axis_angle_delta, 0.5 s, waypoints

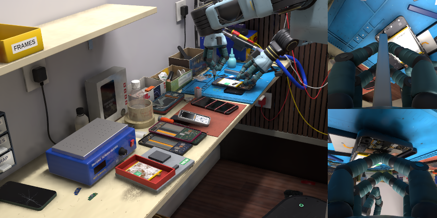R 379 -23 40, 54 47 -70, -66 75 0, 0, tips 17 -8 127, 19 2 126, -19 5 128, -19 -6 128. L 478 17 85, -12 9 -99, -46 -89 -2, 7, tips 19 13 131, 19 -10 131, -19 -5 130, -19 6 130. Base. Camera -528 1255 645, 66 -62 -42, -70 -71 -5

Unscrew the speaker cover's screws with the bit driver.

right position: 0.1 -0.1 -0.9; rotation: -0.21 0.95 -0.22 0.4; thumb: 0.1 0.8 -0.3; index: 0.0 -1.1 -0.5; middle: 0.0 -1.6 -0.8; ring: 0.0 1.6 -0.8
left position: 2.0 0.8 0.0; rotation: 0.00 0.00 -1.00 76.1; gripper: 0.0; thumb: 0.0 -1.6 -0.6; index: -0.1 2.5 -1.4; middle: 0.0 2.0 -1.1; ring: 0.0 -2.1 -1.2
base: 0.0 0.0 0.0
